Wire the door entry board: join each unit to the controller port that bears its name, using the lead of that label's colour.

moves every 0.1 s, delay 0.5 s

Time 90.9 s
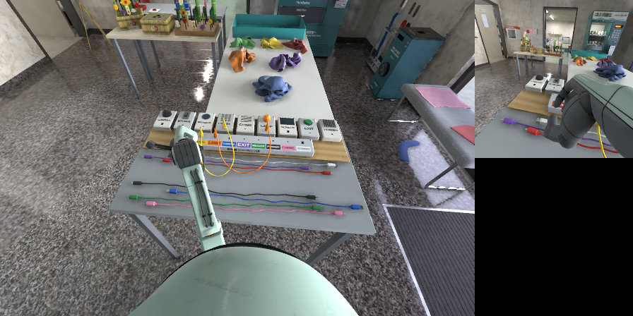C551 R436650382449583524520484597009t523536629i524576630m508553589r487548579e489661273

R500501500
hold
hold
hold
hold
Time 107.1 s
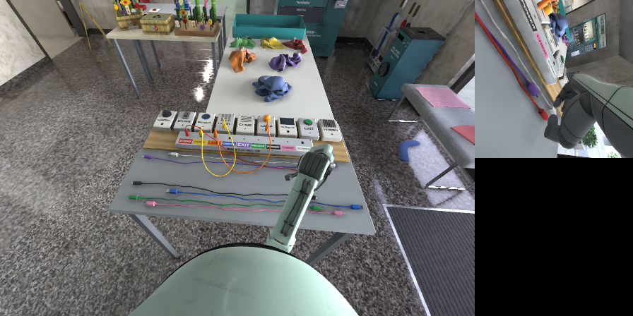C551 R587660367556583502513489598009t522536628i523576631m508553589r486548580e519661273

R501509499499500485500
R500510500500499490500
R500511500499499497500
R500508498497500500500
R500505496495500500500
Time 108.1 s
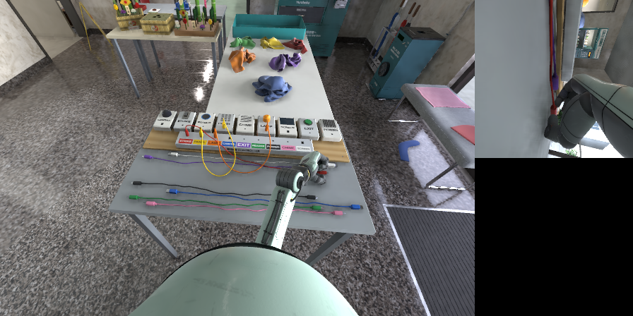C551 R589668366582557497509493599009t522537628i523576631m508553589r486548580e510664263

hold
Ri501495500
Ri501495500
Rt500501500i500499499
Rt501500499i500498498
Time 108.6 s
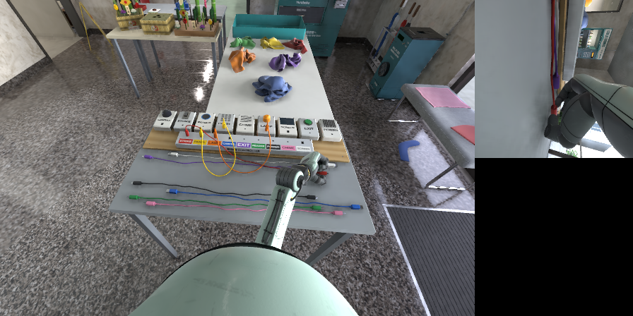C551 R589668365582557496509494599007t522538629i524575631m508553589r486548580e511664264

Rt501503498i501495497m500500497r500501497
Rt501504498m500500496r500500496
Rt501502499i501498499m500500496
Rt500503499i500497499m500500496r500500497
Rm500500496r500500497
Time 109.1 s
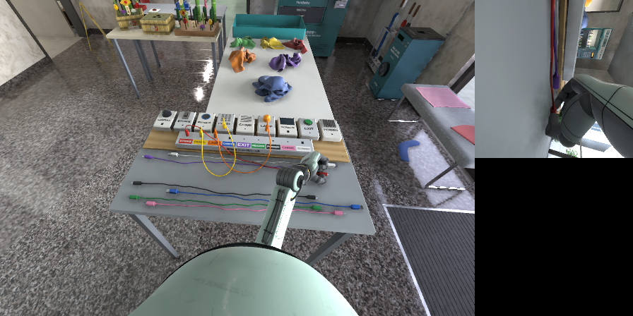C551 R589668365582557496509494599002t522540629i524571630m508553589r486548580e511664264

Rm500500496r500500497
R499499500t501504499i501496499m500500496r500501497
R495493500500500501500t501506498i501494498m500500496r500501497
R488485500500500503500t501507497i501493497m500500497r500501497
R475478500500499506500t501507497i501493497m500501497r500501497
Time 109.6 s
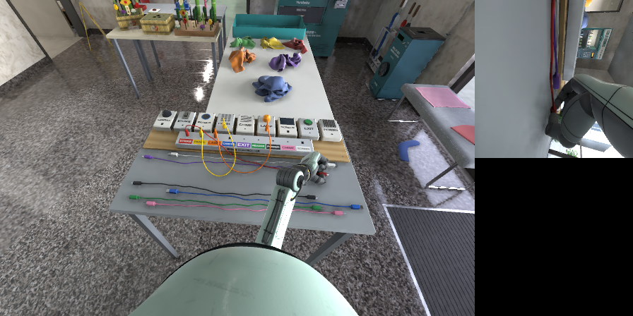C551 R589668365582557496509494599001t522540628i524569630m508553583r486548574e511664264

R462475500499498509500t501508497i501492497
R455477500499498511500t502510496i502490495r500502498
R453481499499499512500t502512495i502489494
R452485499499499512500t502513494i502488493
R452487499499498512500t502515493i503486492
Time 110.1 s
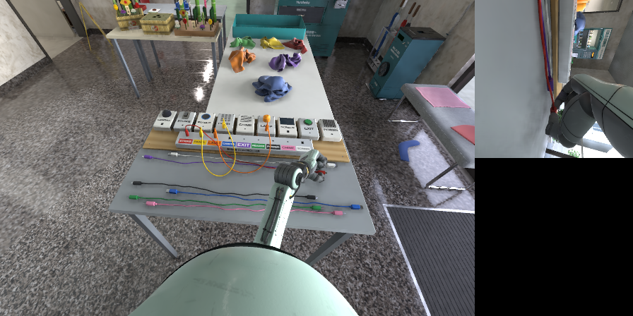C551 R583662365579561497508495600001t522541628i524569631m508553577r486550569e510664265

R451489498499498512500t502516492i503485491
R450490498499499512500t503516492
R450490499498499513500
R450490499499498513500
R450491498501498512500
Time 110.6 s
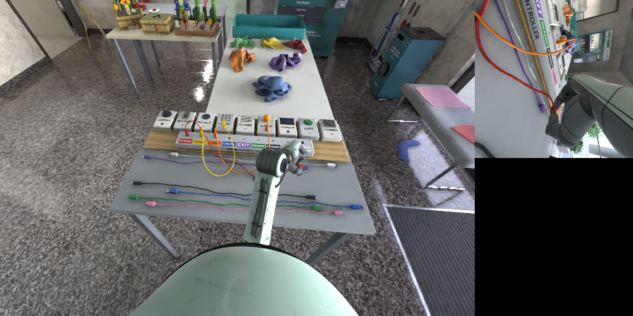C551 R556652365565576499505497600001t522541628i524569631m508554576r486552567e508663271

R451491498503497511500
R451491497505497510500
R450491497506496511500
R450491497506496512500
R451492497506496512500
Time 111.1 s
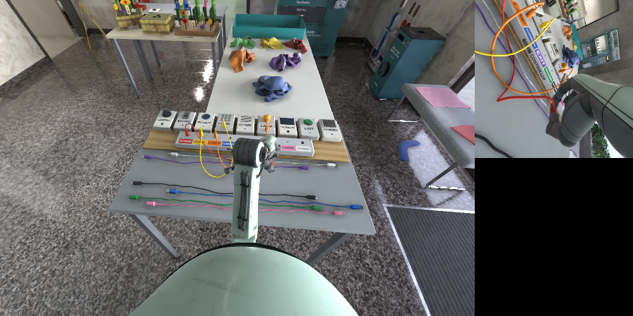C551 R527648364547588501502498600000t522542628i528568631m508554576r486552567e503661277

R451492498505496513500
R451491498504496513500
R451491500503496514500
R452492502502496514500t504515492i499484490
R453492506500496514500
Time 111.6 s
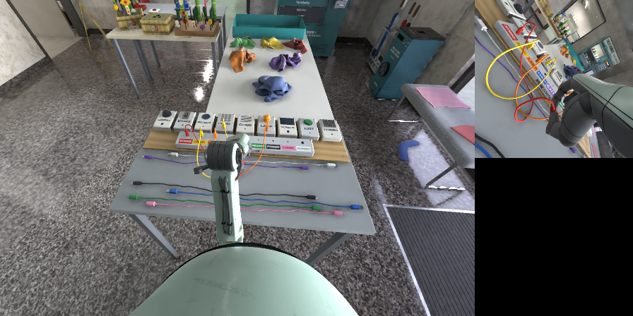C551 R499643363528595514496487599000t522542628i528568631m508554576r486552567e496661276

R453492512498496514500
R455493519495496514500
R458494526493497513500
R464495534492497511500
R469496541491497510500t505515492
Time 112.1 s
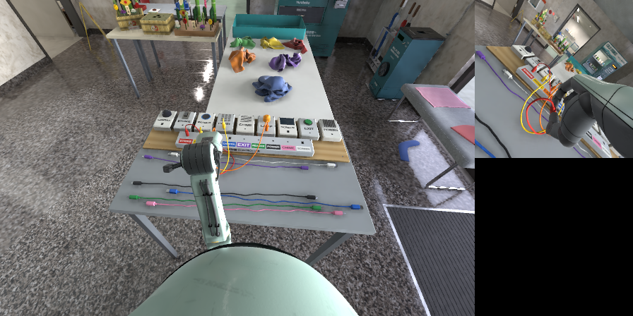C551 R471638364503598520493481598000t522542628i529568631m508554576r486552567e490660279

R476497546490498510500
R482498548491498509500
R487499550494498510500
R491501551498498511500
R494504552501499512500
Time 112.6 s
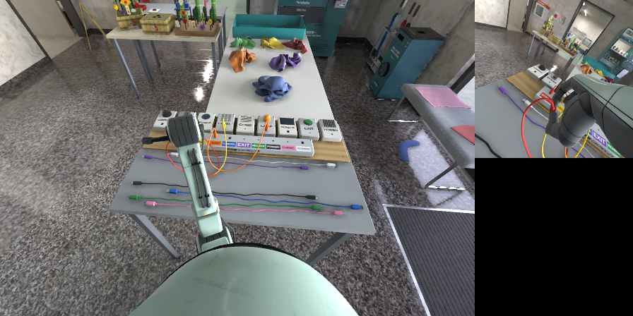C551 R448635379481598505490493599000t522542628i529568631m508554576r486552567e484650296

R494507551501499512500
R495512548501499512500
R496516544501500511500
R497523537501500510500
R498529530501500510500
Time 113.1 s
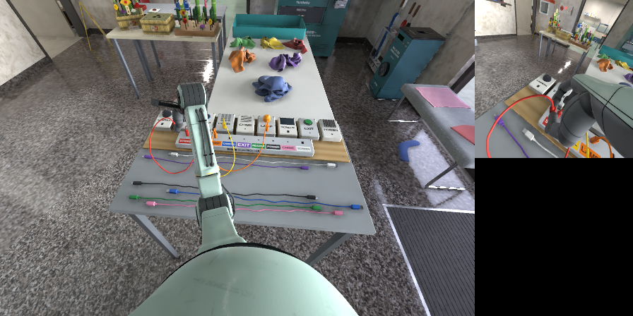C551 R439635406463593493485502599000t524542628i529568631m508554576r486552567e485636314

R500528519501500507500
R501522509
R502514504
R501507501
R501503500t504511495i498488493m500500499
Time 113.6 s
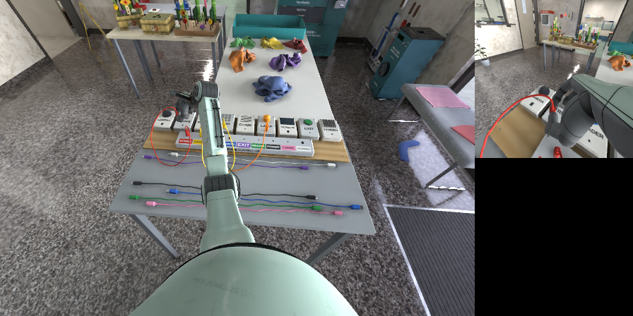C551 R435646427445583490482500598000t524542628i529568631m508554576r486552567e489627323

Rt502507497i497492495r500500499
Ri499493496
Ri501494497
hold
hold
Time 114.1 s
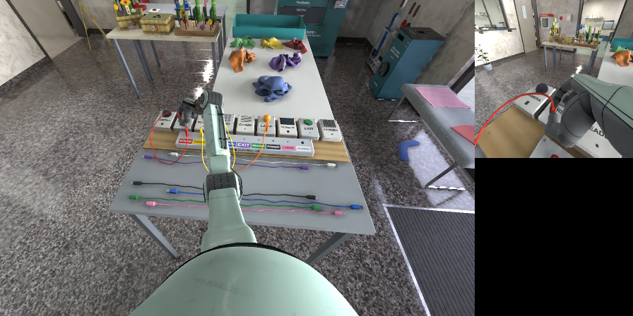C551 R435652430443582491483499598001t524541628i527568631m508554576r486552567e489627323

hold
hold
R501501501501500501500
R503503502501500502500
R502505501
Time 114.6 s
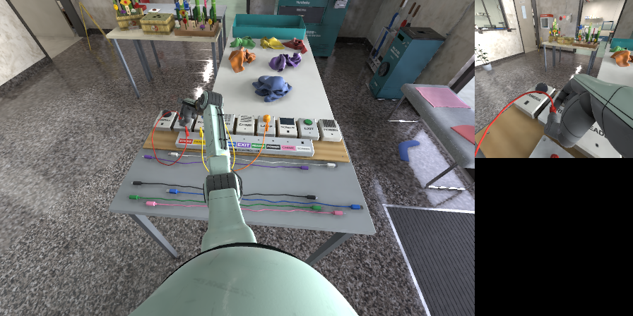C551 R435653430444582491483499598001t524541629i524568631m508554575r486552566e489627323

R501505501
R500505500
R500504500
Rt500509496i501493496r500500501
R500503500t500510495i502491495
Rt500512494i502490494
Rt501514494i503488494
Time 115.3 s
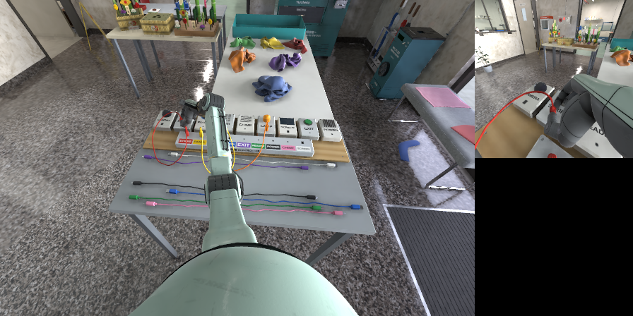C551 R436654431442581492483497598001t525541629i524568631m508554575r486552566e490628322

Rt501515493i503487493
Rt501516492i502485492
Rt502516492
Ri499485491
hold
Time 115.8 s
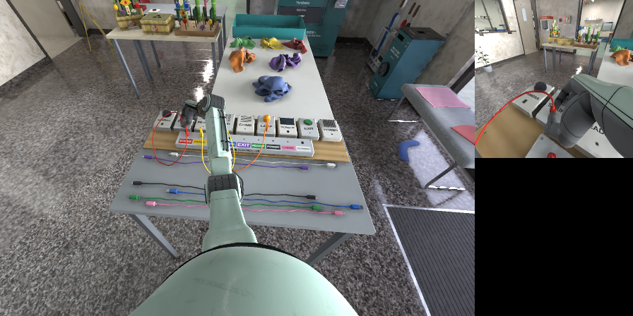C551 R436655431442581492483497598001t524541628i525568631m508554575r486552567e490628322

hold
hold
hold
R499503501
R499504500t504523488i500480486m500500501
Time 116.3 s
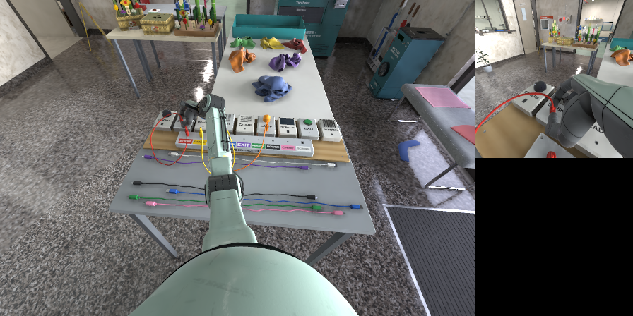C551 R436655431442581492483497598000t523541628i529567631m508554575r486552567e490628322

R499505500t505525486i501478484
R499507501t505526485i502476484
R498510500i504477484
R498513499
R497516499
R496518499
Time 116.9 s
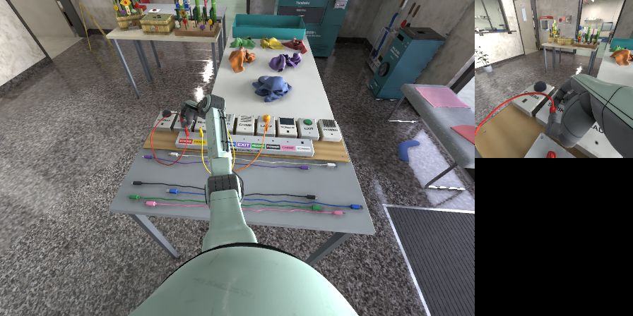C551 R436655431442581492483497598001t523541629i525568631m508554576r486552567e490628322

R496516499
hold
R496510499
hold
R495508499
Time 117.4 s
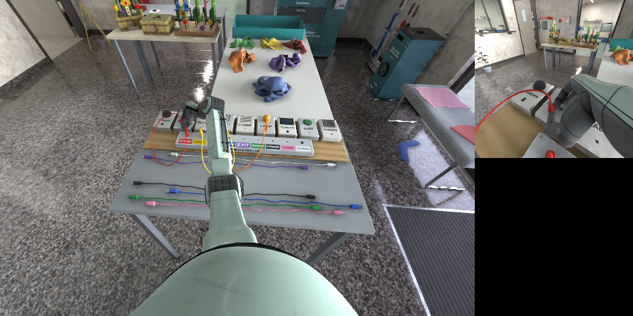C551 R436658431442581493483497598001t525541628i525567631m508554576r486552567e490628322

hold
hold
R497504500
R500501500t502521488i504482488
R500500500t500508496i501492496
Rt500499500i501500500
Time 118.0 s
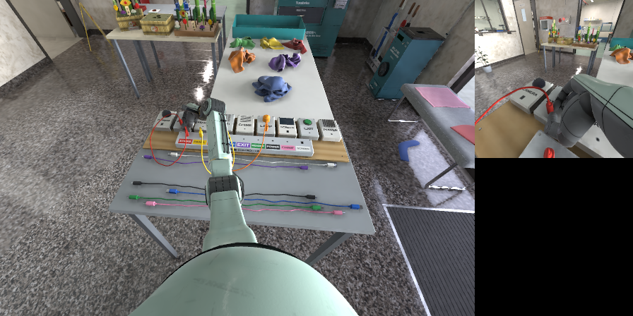C551 R436659431442581493483497598000t525541629i525567630m508554576r486552567e490629322

Ri500501500
Rt500498500
Ri499502500
Rt500497500i499503500
Rt500494500i499508500m500499503r500499503
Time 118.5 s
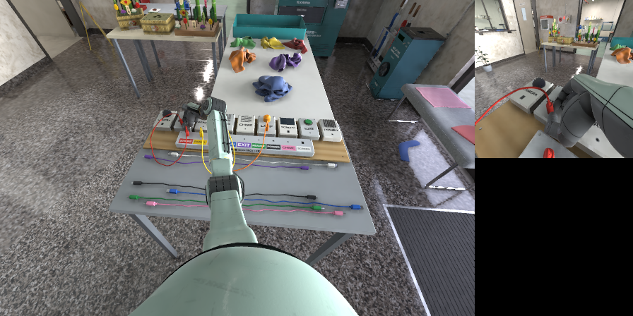C551 R437659431442581492483497598000t524541629i525567631m508554576r486552567e491628322

Rt499495500m500500507r500497507
Rm500500507r500497508
Rt498499500i500501500m500500507r500498507
Rm500499506r500500505
hold
Rr500500502
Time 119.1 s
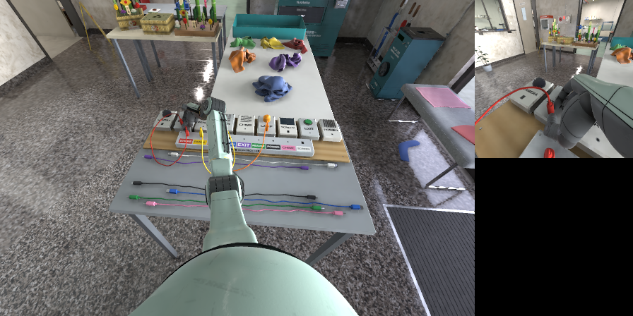C551 R437659431442581492483497598008t524536629i524574631m508553578r486551569e491628322

Rt499500500m500500502
R500500500500500499500t498500500
R499495500501500494500
R498488500501500489500
R498484500502500485500t500500501
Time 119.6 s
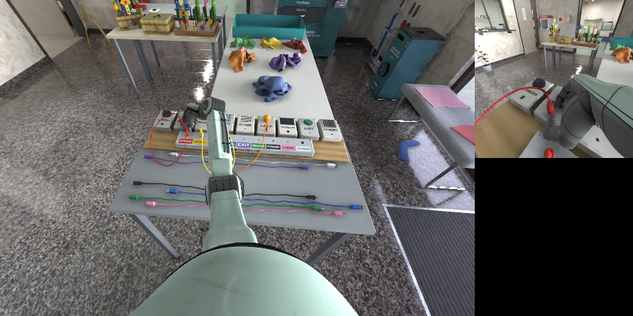C551 R437659431442581492483497598011t523534629i524576631m508552588r486548579e491628322

R497485500502500482500t501501500
R496488499502500482500t501502500
R496491499502500483500
R496494499502501484500
R495495500502500486500
R497499499501500492500
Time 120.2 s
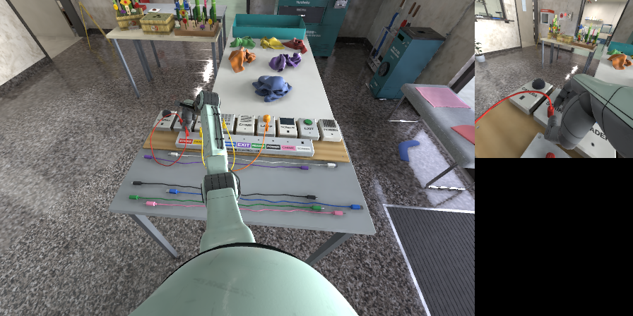C551 R437654431458591494483498598011t521535629i524576631m508552589r486548579e485625323

R500500500
hold
Ri500499500
Rt500504500i500495500
hold
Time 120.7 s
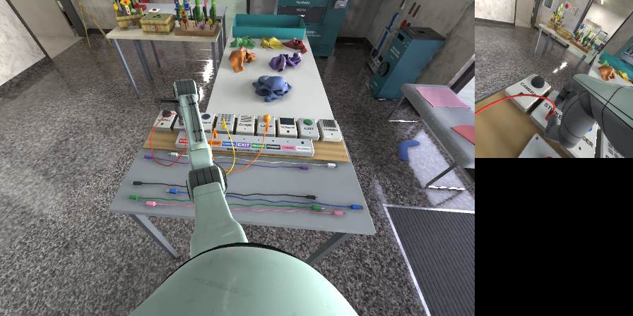C551 R436651431485599498483500599009t522536629i524576631m508552589r486548579e477621324

Ri500495500
Rt500502500i500495500
Ri501495500
Rt500503500i501495500
Rt500504500i501495500
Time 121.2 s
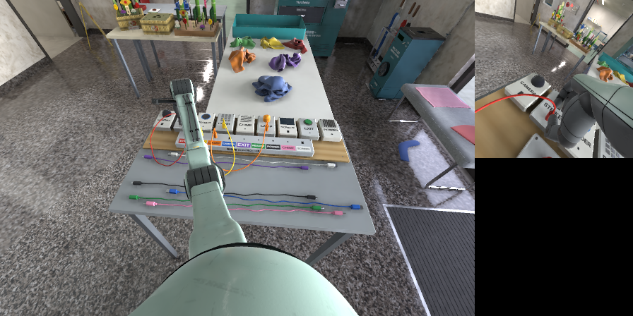C551 R436651431486599498483500599005t522538629i524574631m508552589r486548579e477621324

Rt500504500i500495500
Rt500504500i500495499
Rt500502498i500497498
Rt501506497i501494497m500500497r500501497
Rt501509496i502491495m500500496r500500496
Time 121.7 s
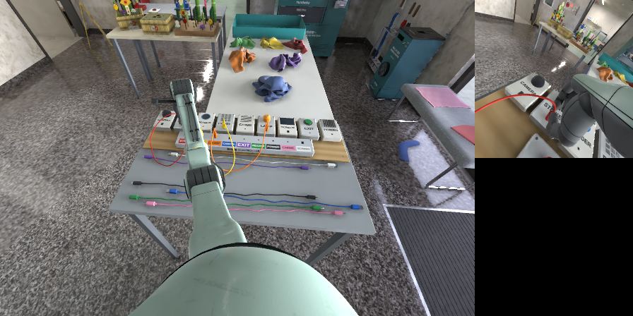C551 R436651431486599498483500599000t522542629i525566631m508552589r486548579e477621324

Rm500500496
Rm500500496r500500497
Rm500500496r500500497
Rm500500496r500501497
Rt501510495i501490494m500500496r500501497
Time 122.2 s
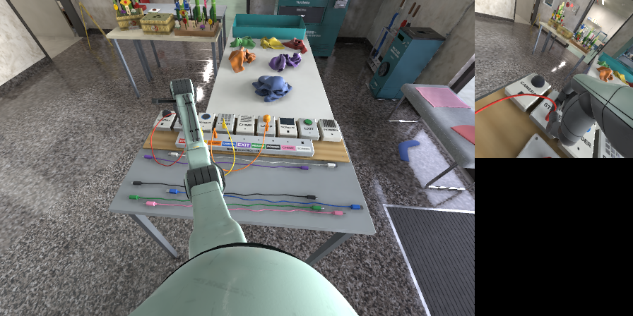C551 R436651431486599498483500599000t522544629i525564631m508552587r486549577e477621324

R500502499t502514492i503486491m500500496r500501497
R501503499t502516491i503485490m500500497r500501497
R502507500m500501497r500501497
R501511500r500501498
R500515499r500501498
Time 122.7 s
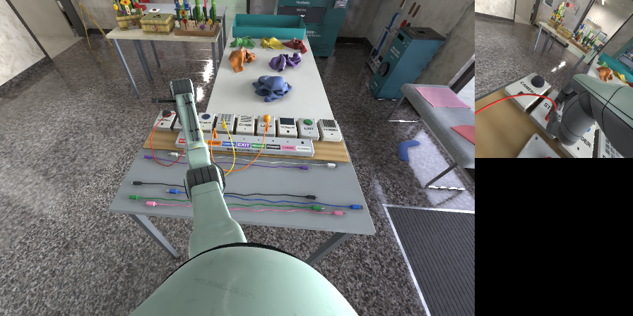C551 R436651431486599498483500599000t522544629i525564632m508552580r486549572e477621324

R500519499
R500523499
R500524499
R500525498
hold
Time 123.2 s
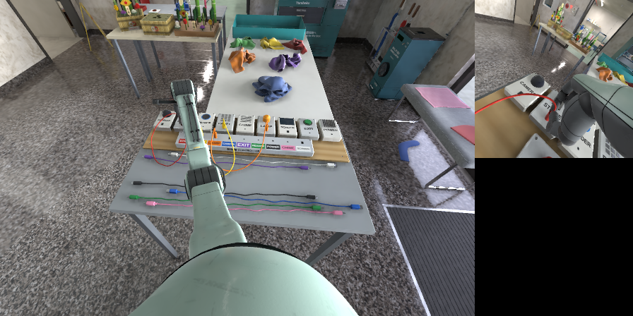C551 R436651431486599499483499599000t522544629i526565631m508553576r486551568e477622325

hold
R502525498
R503526498
R503526498
hold
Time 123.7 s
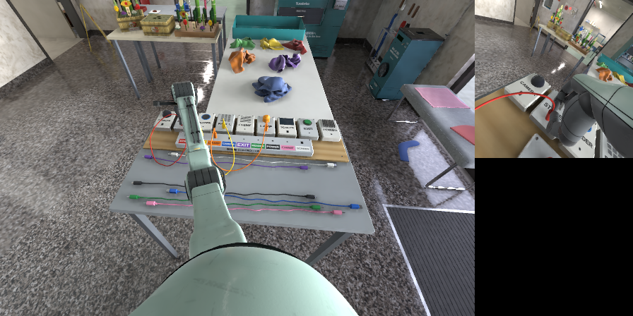C550 R436652432485599500483497599000t522544627i526565630m508553576r486551567e477622325

hold
R499511500499500499500
R500502500500500500500t504515494i502485493
R500501500t503510496i501491495m500500503r500499503
Rt502500498i499503498m500499508r500499506
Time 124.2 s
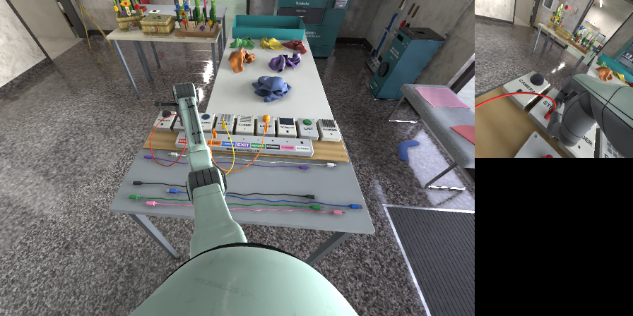C550 R437653432485599500483498599000t521544627i526565630m508553576r486551567e478623325

R500502500t502493501i499512500m500499510r500500509
Rt502491501i498513500m500500507r500499507
Rt501491502r500499506
Rt500496500i499503500m500500504r500498504
Rt499500500m500500503
